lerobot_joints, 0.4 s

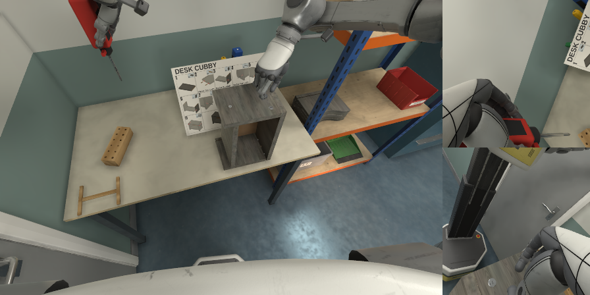R joints 84 56 -96 74 -40 81 69, 596 -192 1146, 0 0 -100, -68 73 0, 12, tips 16 31 122, 18 71 124, 7 47 77, -10 44 71. L joints 120 57 -110 97 -105 75 -129, 664 239 1304, 1 53 -85, -100 5 2, 35, tips 14 -24 134, 23 -76 136, 6 -76 135, -11 -75 131. Torso joints 887. Base. Head -5 56. Camera 129 -6 1573, 55 -5 -83, -9 -100 0
{"right_j1.pos": 84.2, "right_j2.pos": 55.8, "right_j3.pos": -96.0, "right_j4.pos": 73.5, "right_j5.pos": -40.0, "right_j6.pos": 80.7, "right_j7.pos": 68.7, "right_grip.pos": 12, "right_thumb_x.pos": 16.4, "right_thumb_y.pos": 30.8, "right_thumb_z.pos": 122.2, "right_index_x.pos": 17.8, "right_index_y.pos": 70.7, "right_index_z.pos": 123.5, "right_middle_x.pos": 6.6, "right_middle_y.pos": 47.3, "right_middle_z.pos": 77.3, "right_ring_x.pos": -10.5, "right_ring_y.pos": 43.6, "right_ring_z.pos": 71.0, "left_j1.pos": 119.8, "left_j2.pos": 57.1, "left_j3.pos": -109.8, "left_j4.pos": 96.9, "left_j5.pos": -105.5, "left_j6.pos": 74.8, "left_j7.pos": -129.4, "left_grip.pos": 34, "left_thumb_x.pos": 14.3, "left_thumb_y.pos": -24.2, "left_thumb_z.pos": 133.6, "left_index_x.pos": 23.0, "left_index_y.pos": -76.0, "left_index_z.pos": 135.7, "left_middle_x.pos": 5.8, "left_middle_y.pos": -75.5, "left_middle_z.pos": 134.6, "left_ring_x.pos": -10.9, "left_ring_y.pos": -74.6, "left_ring_z.pos": 131.1, "t1.pos": 886.5, "forward.pos": 0.0, "left.pos": 0.0, "turn_left.pos": 0.0, "pan.pos": -5.1, "tilt.pos": 55.9}

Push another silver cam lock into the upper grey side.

{"right_j1.pos": 83.9, "right_j2.pos": 59.5, "right_j3.pos": -95.5, "right_j4.pos": 78.2, "right_j5.pos": -40.7, "right_j6.pos": 77.7, "right_j7.pos": 70.3, "right_grip.pos": 12, "right_thumb_x.pos": 16.5, "right_thumb_y.pos": 30.3, "right_thumb_z.pos": 122.2, "right_index_x.pos": 17.6, "right_index_y.pos": 70.4, "right_index_z.pos": 123.4, "right_middle_x.pos": 6.6, "right_middle_y.pos": 47.1, "right_middle_z.pos": 80.5, "right_ring_x.pos": -10.5, "right_ring_y.pos": 43.6, "right_ring_z.pos": 71.1, "left_j1.pos": 119.9, "left_j2.pos": 57.1, "left_j3.pos": -109.7, "left_j4.pos": 97.1, "left_j5.pos": -105.4, "left_j6.pos": 75.0, "left_j7.pos": -129.3, "left_grip.pos": 20, "left_thumb_x.pos": 28.3, "left_thumb_y.pos": -75.2, "left_thumb_z.pos": 108.6, "left_index_x.pos": 21.6, "left_index_y.pos": -46.1, "left_index_z.pos": 124.6, "left_middle_x.pos": 5.9, "left_middle_y.pos": -60.6, "left_middle_z.pos": 128.7, "left_ring_x.pos": -10.4, "left_ring_y.pos": -67.1, "left_ring_z.pos": 129.2, "t1.pos": 886.7, "forward.pos": 0.0, "left.pos": -0.1, "turn_left.pos": 0.0, "pan.pos": -5.1, "tilt.pos": 55.9}
